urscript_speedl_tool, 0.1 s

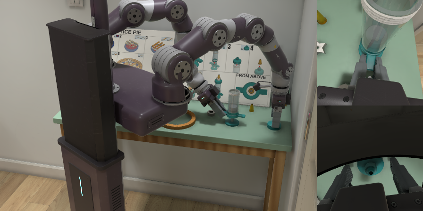R 453 843 1448, -1 100 0, -21 -1 -98, 76. L 248 838 1502, 63 74 -25, -37 0 -93, 17. Base. Camera 1679, -1 47 88, 100 2 0

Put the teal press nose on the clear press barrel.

speedl(in_tool([0.000, -0.004, 0.061, 0.00, 0.00, 0.00]), a=5) # right
rq_move(48) # right
speedl(in_tool([0.000, 0.000, 0.000, 0.00, 0.00, 0.00]), a=5) # left
rq_move(254) # left
set_base([0.000, 0.000, 0.00])
